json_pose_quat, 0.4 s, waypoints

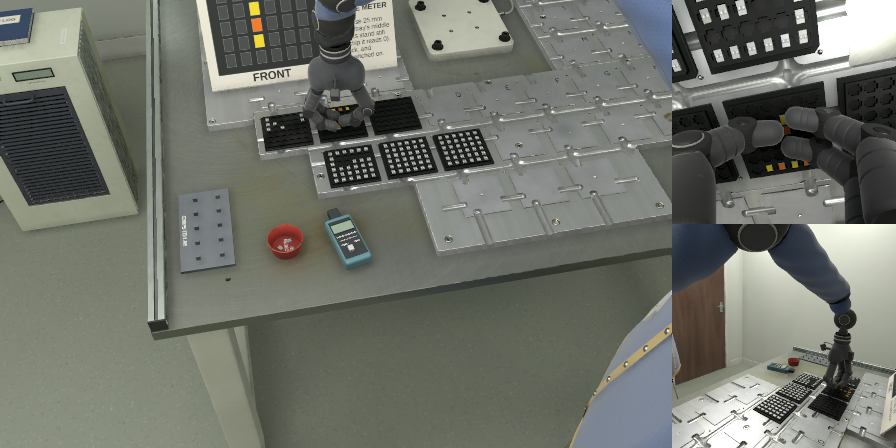R 852 -238 32, 0 0 -100, 86 50 -1, 0, tips 0 -12 159, 15 10 161, -15 8 160. Base. Camera 195 644 1046, 39 -50 -77, -82 -58 -3
{"arm": {"position": [0.852, -0.238, 0.032], "rotation": [0.001, -0.499, -0.867, 0.002], "gripper": 0.000, "thumb": [0.000, -0.012, 0.159], "index": [0.015, 0.010, 0.161], "middle": [-0.015, 0.008, 0.160]}, "base": [0.000, 0.000, 0.000]}

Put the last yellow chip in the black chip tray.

{"arm": {"position": [0.852, -0.238, 0.028], "thumb": [0.000, -0.010, 0.158], "index": [0.015, 0.007, 0.160], "middle": [-0.015, 0.009, 0.160]}}
